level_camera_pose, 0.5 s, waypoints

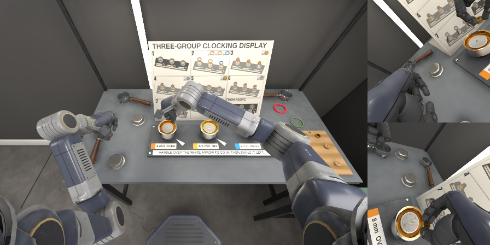R -58 533 423, 1 100 -1, -61 1 79, 11, tips 15 32 124, 24 56 125, 6 59 125, -10 43 56, -22 42 51. L -292 539 349, 0 100 1, -19 1 -98, 4, tips 18 -33 106, 18 -61 108, 7 -43 74, -10 -40 66, -21 -39 60. Base. Head 0 53. Camera 660, 0 80 60, 100 0 0
R485633356501600499439501579011t500500500i500500500m500500500r500500500l500500500 L427635337500600501481501402004t500500500i500500500m500500500r500500500l500500500 B500500500 E500500

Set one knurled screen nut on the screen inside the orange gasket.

R480643356501600500436500577000t501512497i499496498m499492496 L427635337500600501480501402005m500499500
